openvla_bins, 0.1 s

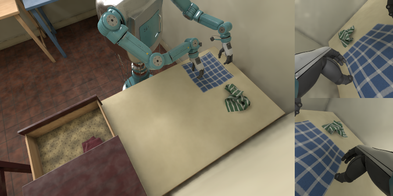R 343 -176 1137, 3 46 89, 48 77 -42, 48, tips 15 15 124, 21 78 126, 4 79 125. L 551 -280 1183, 3 46 89, -48 -77 42, 48, tips 15 -16 124, 21 -78 125, 4 -78 125. Base. Camera 1005, -3 -46 -89

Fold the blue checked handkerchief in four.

128 133 138 128 128 128 127 128 128 128 128 128 128 128 128 128 128 133 138 128 128 128 127 128 128 128 128 128 128 128 128 128 128 128 128
